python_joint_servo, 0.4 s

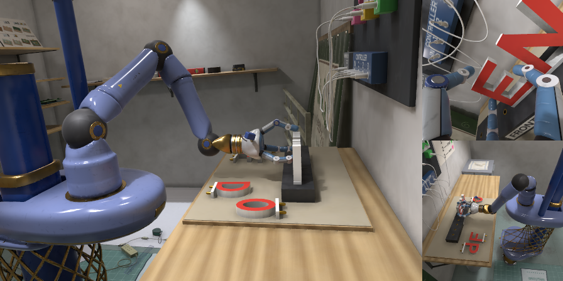R joints -74 54 -37 127 -136 64 17, 568 238 121, 100 7 -2, -2 0 -100, 81, tips 0 -45 147, 42 24 147, -46 26 147. Torso joints 528. Base. Camera 645 -701 379, -32 92 -24, 95 31 -9
arm.servo_j([-1.297, 0.942, -0.641, 2.217, -2.372, 1.124, 0.290])
arm.gripper.move(0.081)
arm.move_thumb(0.000, -0.045, 0.147)
arm.move_index(0.042, 0.024, 0.147)
arm.move_middle(-0.046, 0.026, 0.147)
torso.move(0.528)
base.move(0.000, 0.000, 0.000)

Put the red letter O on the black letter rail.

arm.servo_j([-1.313, 0.929, -0.637, 2.246, -2.361, 1.140, 0.292])
arm.gripper.move(0.084)
arm.move_thumb(0.000, -0.052, 0.147)
arm.move_index(0.045, 0.026, 0.147)
arm.move_middle(-0.045, 0.026, 0.147)
